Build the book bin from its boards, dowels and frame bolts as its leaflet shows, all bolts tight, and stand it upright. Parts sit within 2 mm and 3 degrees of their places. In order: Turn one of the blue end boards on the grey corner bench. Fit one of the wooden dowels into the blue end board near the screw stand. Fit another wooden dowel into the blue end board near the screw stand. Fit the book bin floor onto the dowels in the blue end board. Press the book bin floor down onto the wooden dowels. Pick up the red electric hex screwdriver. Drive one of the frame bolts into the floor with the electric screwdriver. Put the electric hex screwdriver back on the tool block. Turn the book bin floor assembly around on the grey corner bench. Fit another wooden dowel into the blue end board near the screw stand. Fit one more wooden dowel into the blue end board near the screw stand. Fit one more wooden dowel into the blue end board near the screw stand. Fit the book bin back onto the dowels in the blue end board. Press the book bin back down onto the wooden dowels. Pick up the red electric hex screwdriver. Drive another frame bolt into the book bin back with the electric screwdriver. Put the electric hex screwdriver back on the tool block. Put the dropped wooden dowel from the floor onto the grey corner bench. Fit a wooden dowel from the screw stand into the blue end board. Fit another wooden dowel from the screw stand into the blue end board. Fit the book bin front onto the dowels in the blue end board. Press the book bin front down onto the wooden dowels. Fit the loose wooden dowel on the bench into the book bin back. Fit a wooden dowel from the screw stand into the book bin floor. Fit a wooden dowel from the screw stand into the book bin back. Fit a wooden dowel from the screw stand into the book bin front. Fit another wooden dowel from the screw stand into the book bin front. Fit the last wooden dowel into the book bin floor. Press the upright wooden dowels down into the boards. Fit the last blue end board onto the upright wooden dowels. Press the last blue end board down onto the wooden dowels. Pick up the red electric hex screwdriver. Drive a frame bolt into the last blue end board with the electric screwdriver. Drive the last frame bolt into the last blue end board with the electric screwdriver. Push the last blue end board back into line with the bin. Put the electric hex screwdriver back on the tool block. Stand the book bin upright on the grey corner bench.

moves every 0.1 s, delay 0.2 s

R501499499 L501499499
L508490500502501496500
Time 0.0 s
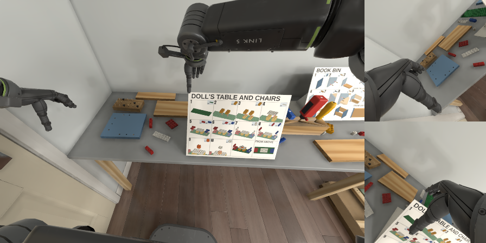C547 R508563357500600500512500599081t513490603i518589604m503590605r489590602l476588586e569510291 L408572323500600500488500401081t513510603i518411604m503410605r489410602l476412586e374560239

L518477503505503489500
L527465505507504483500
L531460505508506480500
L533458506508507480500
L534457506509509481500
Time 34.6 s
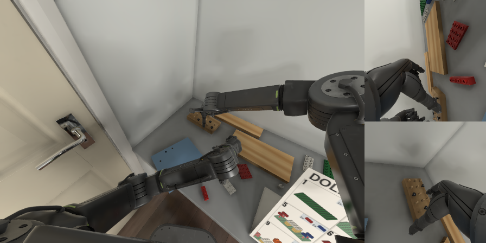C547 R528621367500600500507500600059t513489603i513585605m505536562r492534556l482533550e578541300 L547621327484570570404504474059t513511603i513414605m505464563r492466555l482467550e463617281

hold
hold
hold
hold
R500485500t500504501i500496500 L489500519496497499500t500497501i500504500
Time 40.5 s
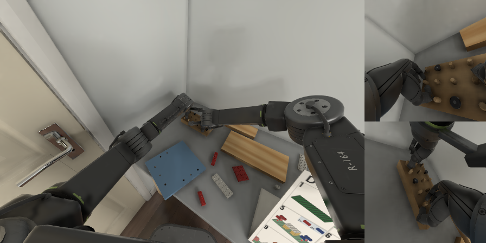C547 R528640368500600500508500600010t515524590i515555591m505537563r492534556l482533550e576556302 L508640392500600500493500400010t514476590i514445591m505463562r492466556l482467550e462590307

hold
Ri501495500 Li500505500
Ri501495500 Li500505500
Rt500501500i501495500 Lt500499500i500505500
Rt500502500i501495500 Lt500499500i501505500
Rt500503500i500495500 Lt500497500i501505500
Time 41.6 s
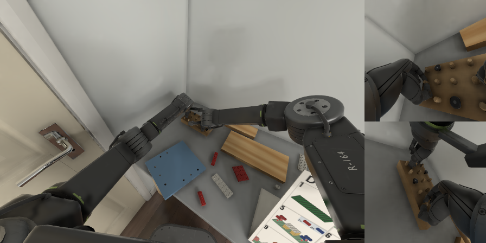C547 R528639368500600500508500600000t515529591i516546592m505537563r492534556l482533550e576556302 L508640392500600500493500400000t514471591i516454592m506463562r492466556l482467550e462590307

Rt500504499i501495498m500500497r500500498 Lm500500497r500500498l501500498
Rt500502499i500496498r500500498l500500498 Lr500500498
Rm500500497r500500498l500500498 Lm500500497r500500498l500500498
Rr500500498
Rr500501498l500501499 Lm500500498r500500498l500500498
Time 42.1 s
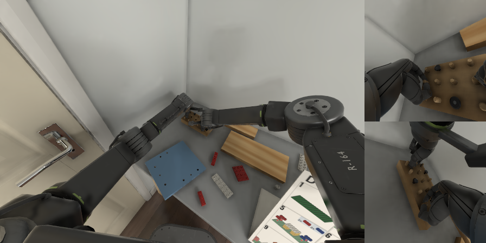C547 R528640368500600500508500600000t515530590i516546592m505537558r492534552l483533547e576556302 L508640392500600500493500400000t515470590i516455591m506463557r492466552l483467547e462590307

Lt501494497m500500498r500500498
R500497499i500498499 L500496498t501495498i501505497r500500498l500499498
R500494499t500502500m500500501 L499494498m500499498r500499498
R500491499r500500501 L499491498t501496499i501504498
R500489499l500500501 L499489498l500499499
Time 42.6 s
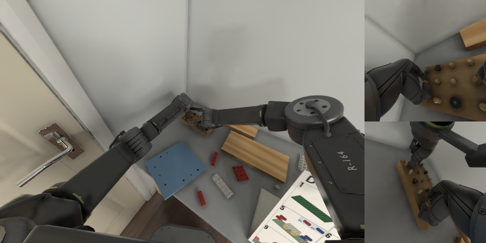C547 R528640368500600500508500600000t515529590i516546592m505537555r492535550l482534545e576556302 L508639392500600500493500400000t515470590i516455592m506463554r492466549l482467544e462590307

R500488499m500500501 L500487499r499499499l500499500
R500487499 L500486499t500496498i500503498m500500501
R500484499 L500483499
R500480499 L500480498r500499501
R500482499 L500482498
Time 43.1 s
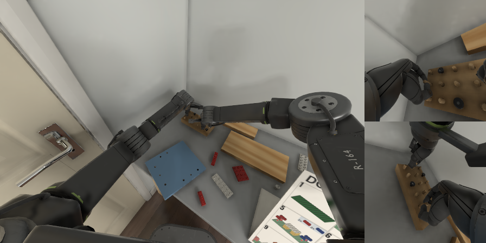C547 R528635368500600500508500600000t514529590i516546592m505537557r492535551l482534546e577554302 L508635392500600500493500400000t515471590i516455592m506462553r491465547l482465543e460589308

Lm500500501r500500501l500500501
Lt501497499
hold
L499499499
hold
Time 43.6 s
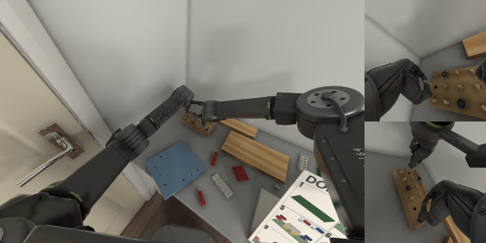C547 R528630368500600500508500600000t514529590i516546592m505537557r492535551l482534546e578550302 L508629392500600500493500400000t515470590i516454592m506462554r491465548l482465544e459588309

R499497498 L499485499
R499495498t501503499i501497499 L499466498
R500492499 L499450498e492478510
R500491499 L500444498e489468514
R500491499 L500442499e488459516
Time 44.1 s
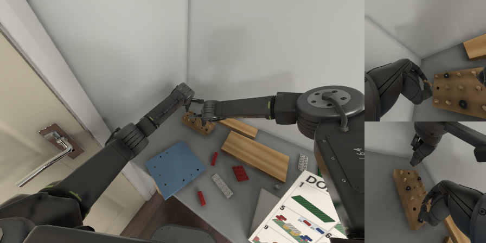C547 R528629368500600500508500600000t515529590i516546592m505537557r492535551l482534546e578550301 L508625392500600500493500400000t515471590i516454592m506462554r491465549l482465544e459587309

R500491499t500503499i500496498 L499442499e489455515
R500491499m500500499l500500499 L499441499e490450513
R500491499 L499441498e493449511
R500491498r499500499 L499441498e495449507
R500491499 L500441498e498447505
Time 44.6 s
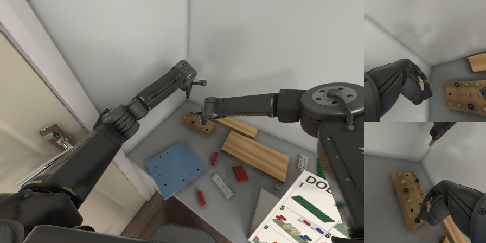C547 R528626368500600500508500600000t515530590i516546592m505537557r492535551l482534546e579548301 L508601392500600501493501400000t515471590i516454592m506462554r491465549l482465544e453571315

R500491499 L499442498e501446501
R500491499 L499442498e505447498
R500491499i501496497 L499442498e509448495
R500491499t501504498m500500499 L500442498e514449492
R500493499r500501499 L499455499e513463492
